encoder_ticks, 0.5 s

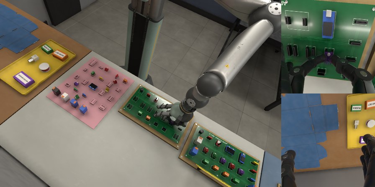R joints -34 137 23 90 -69 37 30, 536 -448 334, 0 0 -100, 0 100 0, 126, tips 0 -75 145, 23 74 147, 0 74 147, -23 74 147. L joints 84 81 -108 96 -64 1 17, 412 512 44, 0 -8 -100, -5 100 -8, 5, tips 0 13 144, 23 -89 140, 0 -10 146, -23 -79 145. Torso joints 779. Base. Camera 795 484 728, -51 -21 -84, -56 82 13
1664,3604,2309,3070,1266,2473,2394,126,0,-75,145,23,74,147,0,74,147,-23,74,147,2998,2968,820,3135,1315,2058,2243,5,0,13,144,23,-89,140,0,-10,146,-23,-79,145,779,0,0,2048

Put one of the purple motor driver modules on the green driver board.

1664,3604,2309,3070,1266,2473,2394,126,0,-75,145,23,74,147,0,74,147,-23,74,147,2999,2970,822,3138,1313,2057,2244,14,0,19,144,23,-88,140,0,-16,146,-23,-80,145,779,0,0,2048
